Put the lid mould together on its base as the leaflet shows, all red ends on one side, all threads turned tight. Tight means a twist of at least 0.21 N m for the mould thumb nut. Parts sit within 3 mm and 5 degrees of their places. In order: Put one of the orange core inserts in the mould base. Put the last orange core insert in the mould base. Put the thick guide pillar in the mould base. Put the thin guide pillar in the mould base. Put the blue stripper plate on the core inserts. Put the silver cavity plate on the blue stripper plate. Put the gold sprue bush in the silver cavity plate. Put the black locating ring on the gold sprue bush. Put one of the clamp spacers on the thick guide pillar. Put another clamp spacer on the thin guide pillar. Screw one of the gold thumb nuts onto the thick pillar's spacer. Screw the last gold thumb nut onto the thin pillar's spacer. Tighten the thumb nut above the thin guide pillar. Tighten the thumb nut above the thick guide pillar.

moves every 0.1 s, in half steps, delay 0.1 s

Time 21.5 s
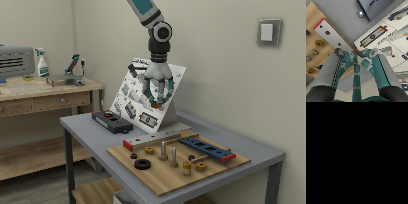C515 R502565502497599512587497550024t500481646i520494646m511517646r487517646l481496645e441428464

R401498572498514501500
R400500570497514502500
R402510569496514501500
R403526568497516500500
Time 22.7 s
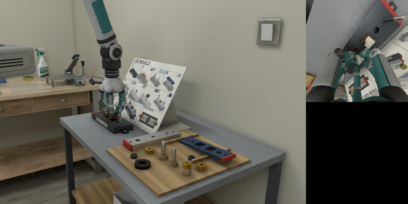C515 R459587533500600506596499529024t500481646i521494646m512517646r488517646l481495645e427435491

R500498497
R500498497
hold
hold
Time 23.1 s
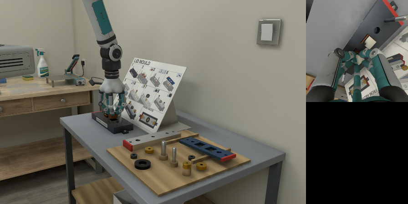C515 R459587533500600506596498529024t500481646i521495646m512517646r488517646l481495645e427435491

R500496497
R503498498
hold
R500498497
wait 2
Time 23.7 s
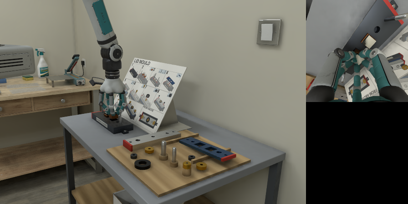C515 R459587533500600506596499529024t500481646i521495646m512517646r488517646l481495645e428435491

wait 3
R500498497502500499500
R499500496502500496500
R499502496i490506494m496489494l505497498
R498504497500500497500
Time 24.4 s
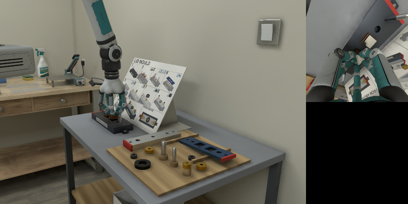C515 R459587533501600507596497529024t500481646i521495646m512517646r488517646l481495645e427435491

R500504497
R500504497
R500504497t501510495i488506494l505497499
R499506498
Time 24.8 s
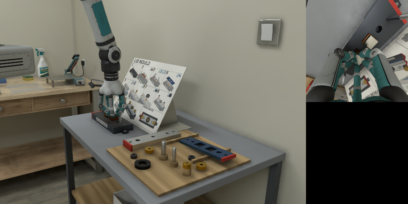C515 R459589532502600507596496529024t500481646i521495646m512517646r488517646l481495645e428436492

R499508498
R499510498
R500508497
hold
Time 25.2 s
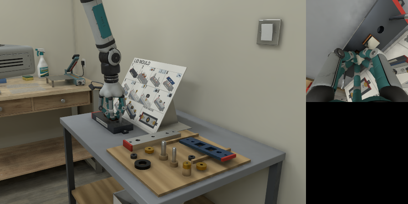C515 R459591532502600507596496529024t500481646i521495646m512517646r488518646l481495646e428438492

hold
R499498498
hold
hold
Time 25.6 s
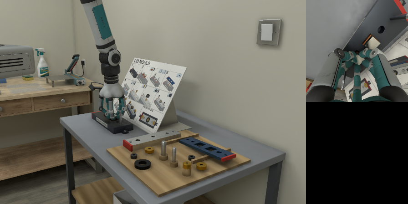C515 R459592532502600507596496529024t500481646i521495646m512517646r488518646l481495646e429438493

Rt501507497i492505496m496491496r506495497l503498499
Rt500502499i497502499m499497499r502498499l501499500
R499496498t500499500i501500500m500501500r500501500l499500500
R500492497r500501500
R500482497t500499500m501500500r500501500l499499500
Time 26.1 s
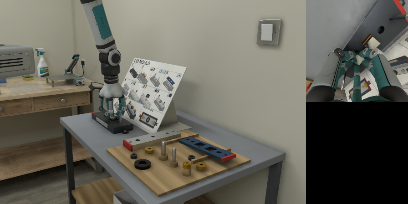C515 R459592532502600507596496529026t500480646i522494647m512518647r488518646l481496646e428438493

R502464496i501500500m501500500r500501500l499499500
R506436488498500501500t500497500i503499500m502502500r498503500l497499500
R514416475496498501500t500492500i506497500m504505500r495506500l493497500
R528428453494496502500t500491500i506497500m504506500l492496501
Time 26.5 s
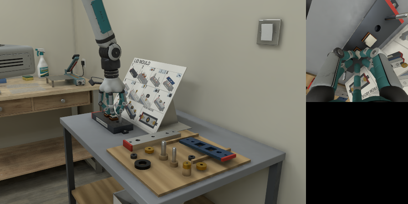C515 R460584532502600507596496529029t500479646i523494647m513518647r487519646l479495646e426432489

R537454436492494503500
R540478436492494503500m502503500
R532492449494494502500
R518498470496498501500i500499500
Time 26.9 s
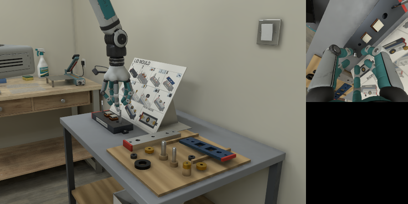C515 R466573521501600503595499532043t500471646i529491647m517524647r483524646l472491647e427425480

R505500486497500500500
hold
R500498497
hold
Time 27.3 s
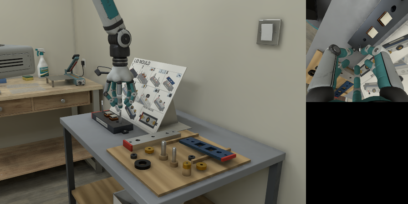C515 R469573516500600500594500534044t500470646i529491647m518525647r483524646l472491647e428425478

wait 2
Rt500497501i504499502m502502501r498503501l495498501
Rt500482505i517495504m510514504r489514505l477492505
Rt500465506i556482500m522530505r480527505l453485503
Rt500450500i566479491m530542500r470540500l434479491
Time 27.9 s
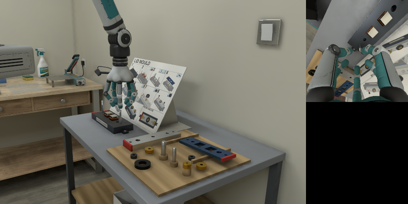C515 R469573516500600500594500534052t500465648i533489648m520527648r480528648l466489648e428425478

Rt500457496i561480483m524533497r476533497l444482484
Ri538487480m517523495r482525495l465488484
Rt500488497m508511496l484495490
Ri508497492l488496491
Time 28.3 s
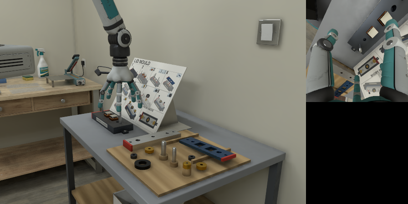C515 R469573516500600500594500534153t500413648i604466637m549568649r451567649l401468640e428425478

Ri506498495l491497493
Rl493498494
R500496497t500505500m498497500r502497500
R501492494t500509500m496494500r504495500
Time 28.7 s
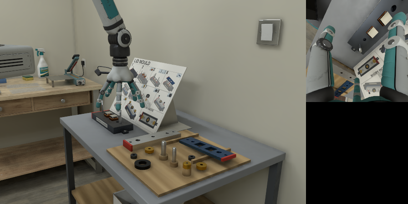C515 R469573516500600500594500534158t500409647i609464633m553573647r447573647l389464631e428425478

R505490486500498500500t500511500m494492500r506492500
R512494476500496500500t500510499m494492499r506492499
R522498462500496500500t500508499i502500498m494492499r506492499
R530500449500496500500t500506500m494491500r506492500
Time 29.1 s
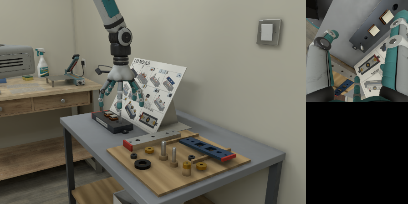C515 R470571514500600500594500535146t500419647i611464631m548566647r452566647l388464629e428424477

R534500441500494500500t500505500m494491500r506492500
R537498439500494500500t500506500m493491500r506491500
R539498437500494500500t500507500m493491500r506491500
R537498436500494500500t500507500i503499497m493490500r506491500
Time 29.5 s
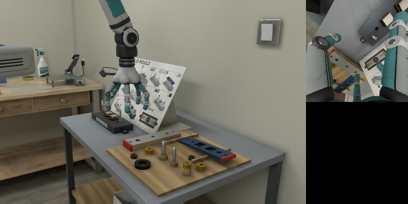C515 R478572502500600500592500539121t500429647i610465632m539554646r460555647l388464629e432423470

R537498436499494498500t500508500m493490500r507491500
R537498436499494498500t500508500m493490500r507491500
R537498439500494500500t500508500m493490500r507491500
R537498439500494500500t500508500m493490500r507490500
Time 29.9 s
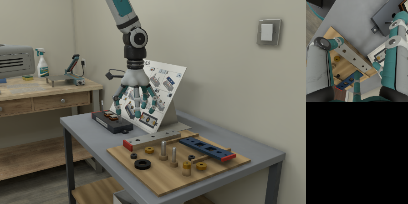C515 R487572488500600500590500543097t500438647i610464632m531543646r468544647l388464629e437423463

R536500437499494498500t500508500m493490500r507490500
R536500437499494498500t500510500m493490500r507490500
R537498436500494500500t500511500m493491500r507490500
R537498436500494500500t500511500m493490500r507490500
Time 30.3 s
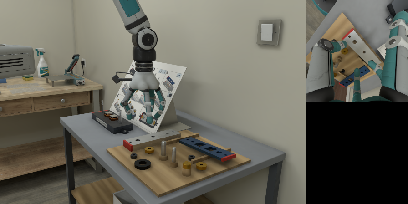C515 R494572477500600501588500547076t500447647i610464632m524533647r475535647l388464629e441425456

R536498437499494498500t500511500m497496500r505494500
R537498439499494498500t500511500m497496500r504495500
R534500441498494501500t500511500m498497500r503496500
R532502445498494501500t500511500
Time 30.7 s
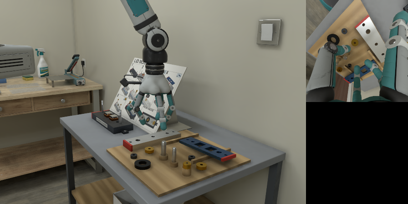C515 R502572463500600501586500551051t500460647i610464632m518524647r482525647l388464629e445426449

R526516454499496498500t500503499i502499498m497496499r503496498l501500501
R517536468t500501500m499500500r500499500l500499500
R509540481499498498500t500502500
R501532492t500503499m499499499r500499499l500500501
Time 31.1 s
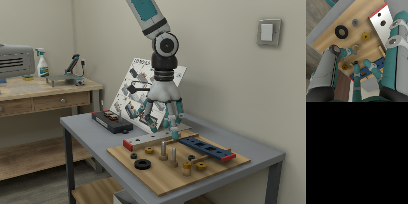C515 R509576452500600500584500554038t500470646i610464631m515521646r485521646l388464630e450431444

R499518498t500506498i499500500m498496498r503496498l504502503
Rt500501500i503499497m501500500r500501500l500501500
R497500500t500500501l499500499
Ri504499496l498499498
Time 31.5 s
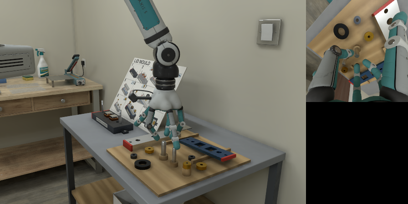C515 R510581451500600500584500555033t500474645i609464632m514519645r486519645l390464632e452434444

Ri504499497
Rl496499496
Rl496499496
Ri501500499l496499496
